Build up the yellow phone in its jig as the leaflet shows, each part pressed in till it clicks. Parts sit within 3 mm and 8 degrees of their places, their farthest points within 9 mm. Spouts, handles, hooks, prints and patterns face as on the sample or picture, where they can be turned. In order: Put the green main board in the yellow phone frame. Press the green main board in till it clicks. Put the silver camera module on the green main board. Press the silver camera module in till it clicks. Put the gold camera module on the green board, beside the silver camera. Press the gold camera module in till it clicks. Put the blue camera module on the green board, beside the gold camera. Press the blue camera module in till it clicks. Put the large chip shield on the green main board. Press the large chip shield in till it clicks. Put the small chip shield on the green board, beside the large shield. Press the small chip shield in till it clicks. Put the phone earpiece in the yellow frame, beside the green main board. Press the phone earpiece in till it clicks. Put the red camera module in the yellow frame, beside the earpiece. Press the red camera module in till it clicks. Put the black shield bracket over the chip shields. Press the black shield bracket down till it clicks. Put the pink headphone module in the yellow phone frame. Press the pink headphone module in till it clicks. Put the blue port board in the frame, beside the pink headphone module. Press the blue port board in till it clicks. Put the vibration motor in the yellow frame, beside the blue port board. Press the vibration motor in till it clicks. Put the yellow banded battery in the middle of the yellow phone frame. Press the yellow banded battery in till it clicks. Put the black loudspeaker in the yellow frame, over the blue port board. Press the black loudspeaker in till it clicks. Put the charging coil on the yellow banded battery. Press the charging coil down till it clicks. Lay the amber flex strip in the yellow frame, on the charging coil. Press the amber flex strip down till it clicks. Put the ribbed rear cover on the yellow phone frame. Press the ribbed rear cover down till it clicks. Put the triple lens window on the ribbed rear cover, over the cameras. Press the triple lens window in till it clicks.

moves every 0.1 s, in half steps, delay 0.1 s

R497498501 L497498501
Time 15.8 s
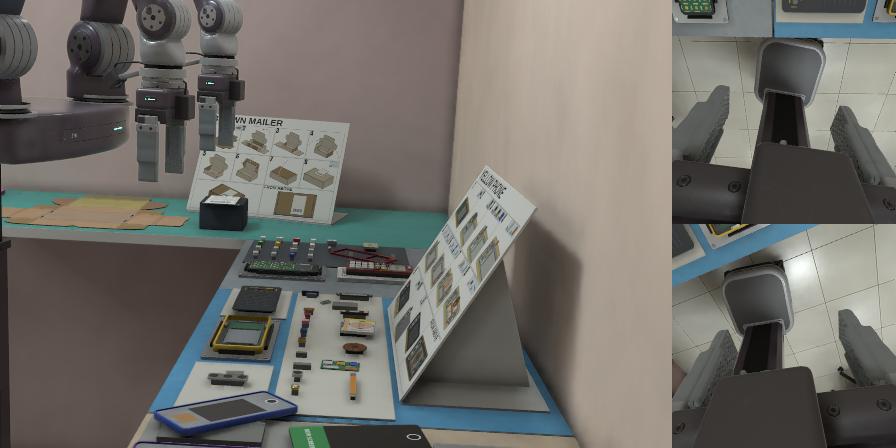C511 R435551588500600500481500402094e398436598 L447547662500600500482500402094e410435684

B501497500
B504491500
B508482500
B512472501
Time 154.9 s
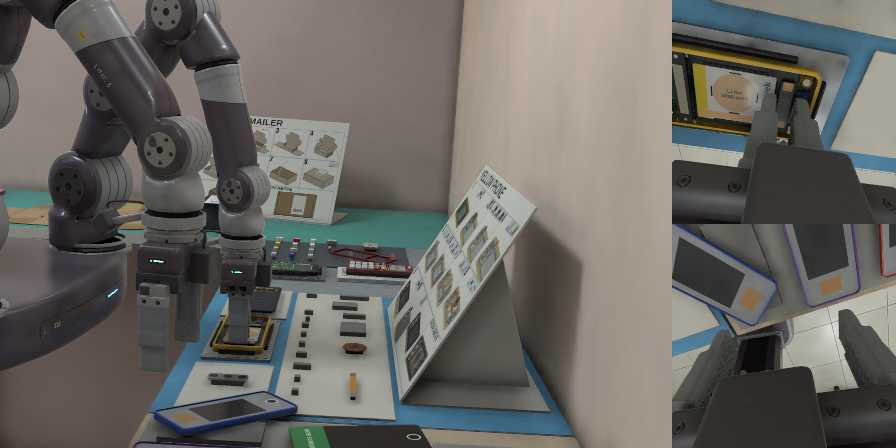C511 R457587491500600500482500402094e409482506 L467611579500600500499500400016e441490589

hold
L500502500
L500504500
L499506502
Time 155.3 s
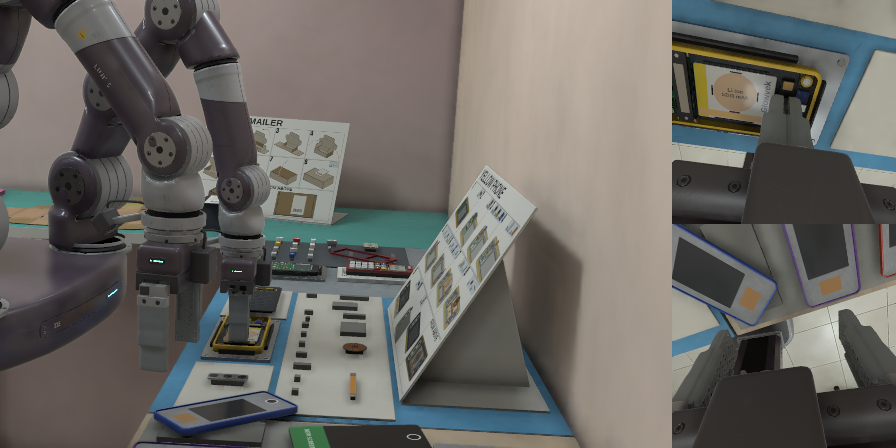C511 R457587491500600500482500402094e409482506 L467611579500600500499500400003e441490589

L497508501
L497508501
L497510501
hold
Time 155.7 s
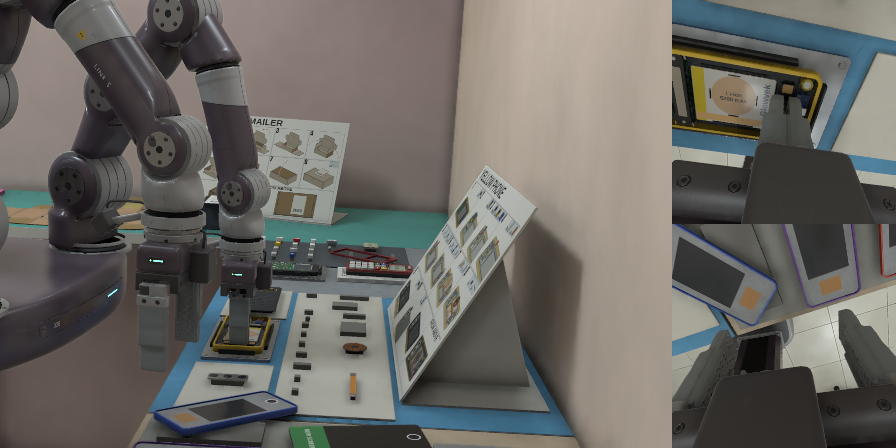C511 R457587491500600500482500402094e409482506 L468612579500600500499500400003e442491589

hold
L497504501
L497498501
L497490501
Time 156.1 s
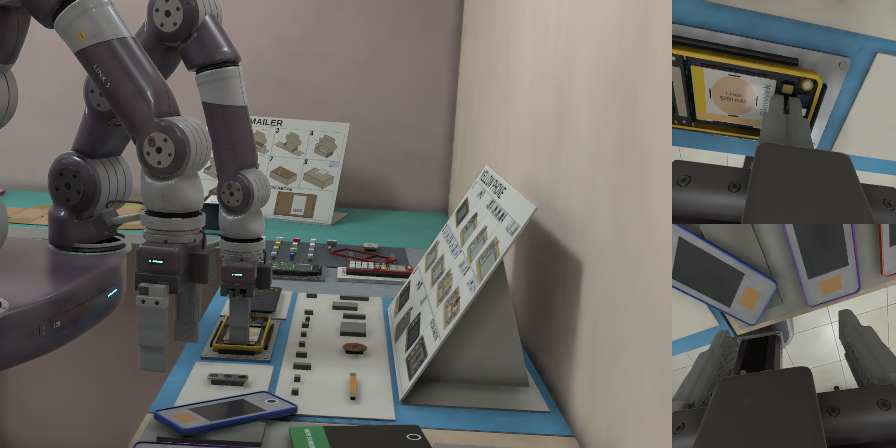C511 R457587491500600500482500402094e409482506 L468612579500600500499500400003e442491589

L497482501500498500520
L504478500500488500500
L513480501500476500524
L525482501500466500500
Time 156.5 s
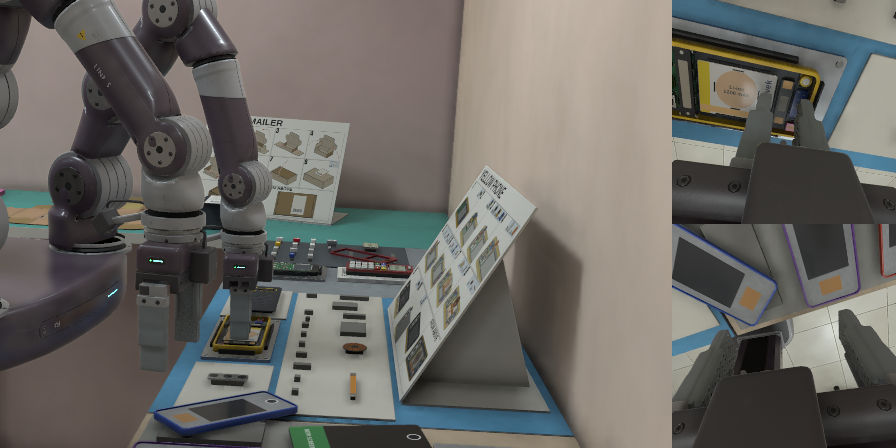C511 R457587491500600500482500402094e409482506 L468609579500600500504500400038e440489590

L534484501500462500500
L542484502500462500500
L549486502498462499500
L551488501499462497500
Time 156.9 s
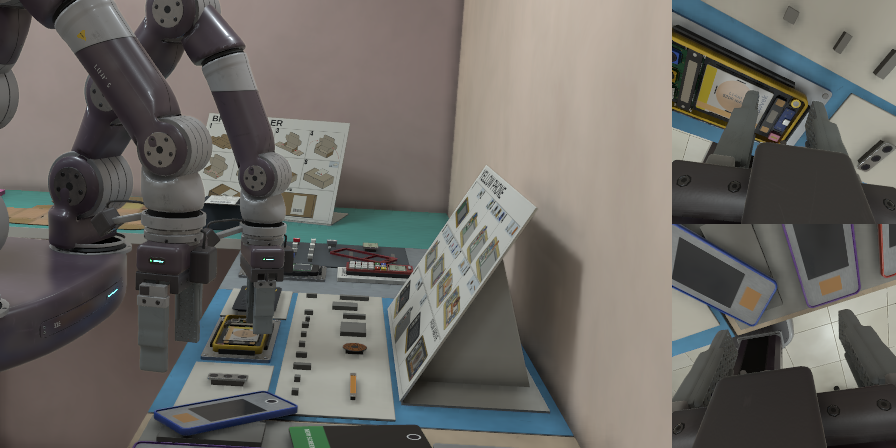C511 R457587491500600500482500402094e409482506 L476606579499600500531500405045e441489591

L551490501501464498500
L549492502500464500500
L549494502500462500500
L549498502500462500500
